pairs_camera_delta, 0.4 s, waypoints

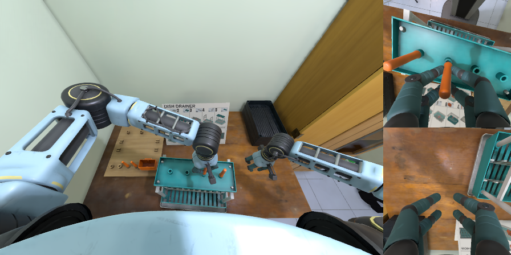R 307 187 625, 0 56 83, -100 5 -3, 22, tips 19 -19 131, 19 19 131, -19 19 131, -19 -19 131. L 49 156 516, 4 57 82, -98 18 -8, 7, tips 18 12 129, 19 -11 130, -19 -5 131, -19 4 131. Base. Camera 830, 0 -57 -82

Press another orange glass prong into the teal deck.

R: position x=-1 y=-1 z=+0 rotation rx=-0.2 ry=+0.3 rz=+0.2 grip=+1 thumb thumb_x=+0 thumb_y=+0 thumb_z=-1 index index_x=+0 index_y=+1 index_z=+0 middle middle_x=+0 middle_y=+0 middle_z=+0 ring ring_x=+0 ring_y=-1 ring_z=+0 | L: position x=+0 y=+8 z=+12 rotation rx=+0.0 ry=+0.4 rz=-0.4 grip=-7 thumb thumb_x=+0 thumb_y=-29 thumb_z=-18 index index_x=+0 index_y=+45 index_z=-42 middle middle_x=+0 middle_y=+44 middle_z=-46 ring ring_x=+0 ring_y=-44 ring_z=-46 | base forward=+0 left=+0 turn_left=+0.0
